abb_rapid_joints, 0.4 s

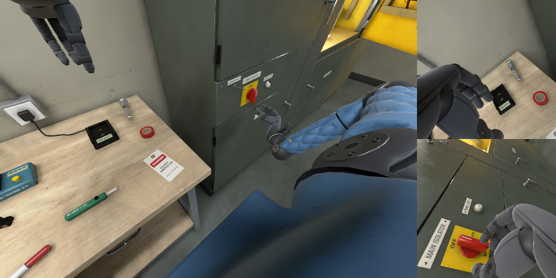R joints 36 87 -93 105 -45 -81 -105, 404 -618 88, 98 -4 20, 1 -97 -24, 32, tips 17 23 123, 26 71 125, 6 71 125, -15 71 121. L joints 125 -3 -90 67 -96 88 -110, 541 -82 391, 0 0 -100, -100 1 0, 44, tips 17 -15 124, 26 -76 125, 6 -77 125, -15 -76 121. Torso joints 392. Camera 109 -55 516, 52 -45 -72, -65 -76 0
T_ROB_R: MoveAbsJ [36.3,86.6,-92.6,105.2,-44.7,-81.1,-105.0], vmax, fine, tool0;
T_ROB_R: g_MoveTo 32.0;
T_ROB_R: Set_thumb [17.0,22.7,123.5];
T_ROB_R: Set_index [25.7,71.1,124.6];
T_ROB_R: Set_middle [5.6,71.2,124.6];
T_ROB_R: Set_ring [-14.7,71.0,120.7];
T_ROB_L: MoveAbsJ [124.7,-2.5,-89.8,67.4,-96.0,87.8,-110.5], vmax, fine, tool0;
T_ROB_L: g_MoveTo 44.4;
T_ROB_L: Set_thumb [17.1,-15.2,123.8];
T_ROB_L: Set_index [26.2,-75.8,124.8];
T_ROB_L: Set_middle [5.6,-76.5,124.7];
T_ROB_L: Set_ring [-15.2,-76.4,121.1];
Set_torso [391.8];

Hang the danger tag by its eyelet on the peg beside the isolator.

T_ROB_R: MoveAbsJ [33.3,92.8,-93.9,118.2,-48.3,-72.7,-99.4], vmax, fine, tool0;
T_ROB_R: g_MoveTo 32.4;
T_ROB_R: Set_thumb [17.1,22.8,123.5];
T_ROB_R: Set_index [25.5,71.2,124.5];
T_ROB_R: Set_middle [5.6,70.7,124.6];
T_ROB_R: Set_ring [-14.6,71.8,120.7];
T_ROB_L: MoveAbsJ [119.7,-2.6,-93.4,74.8,-100.4,83.6,-102.5], vmax, fine, tool0;
T_ROB_L: g_MoveTo 34.9;
T_ROB_L: Set_thumb [17.1,-20.9,123.8];
T_ROB_L: Set_index [26.2,-71.8,124.8];
T_ROB_L: Set_middle [5.6,-72.5,124.7];
T_ROB_L: Set_ring [-15.2,-72.4,121.1];
